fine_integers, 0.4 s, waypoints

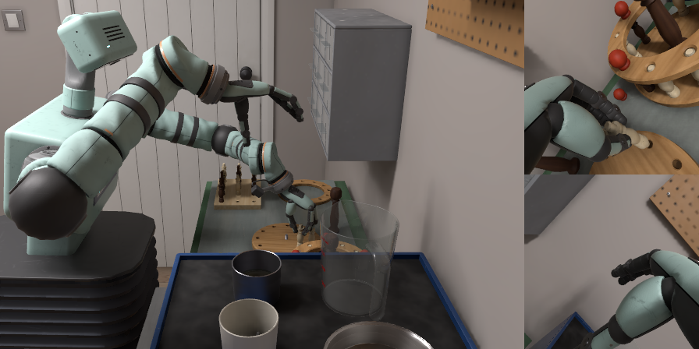R 496 -236 444, 42 8 -90, 89 17 43, 81, tips 13 -10 103, 18 89 104, 3 90 105. L 573 19 100, 0 0 -100, -98 19 0, 9, tips 12 -28 104, 20 -49 105, 5 -49 105. Base. Camera 484 -1071 710, -1 92 -39, 100 1 0
49594,-23635,44368,17919,21724,4963,8060,1264,-1038,10329,1783,8903,10426,340,8966,10527,57325,1876,10048,19941,-24239,-8,869,1227,-2789,10401,1972,-4895,10546,518,-4940,10461,0,0,0

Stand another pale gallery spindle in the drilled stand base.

49584,-23641,44375,17915,21724,4957,8060,1258,-1031,10331,1785,8896,10429,337,8961,10529,57326,1912,9821,19942,-24235,-6,0,1341,-3765,10109,1852,-4279,10334,465,-4603,10362,-9,-2,1
